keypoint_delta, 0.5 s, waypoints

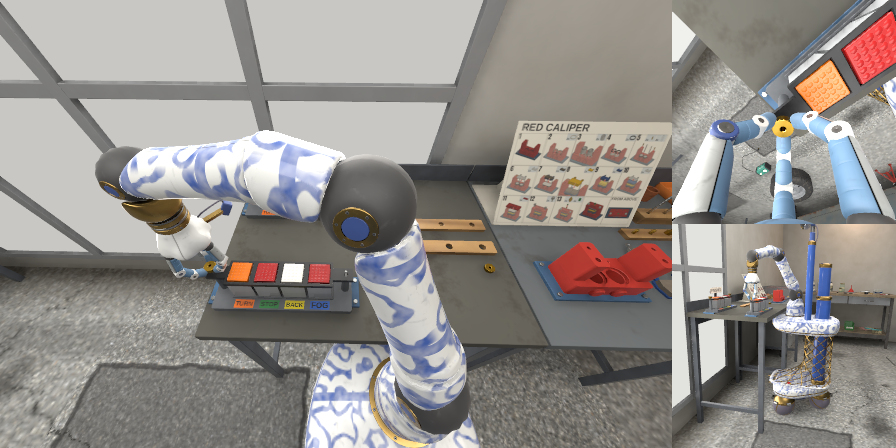R -277 458 263, 1 100 1, 31 0 -95, 19, tips 0 -19 146, 14 8 146, -15 8 147. Base. Head 0 50. Camera 1440, 0 77 64, 100 0 0

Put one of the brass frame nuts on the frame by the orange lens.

R500506500505500486495500514t500512494i483491491m518490490 B500500500
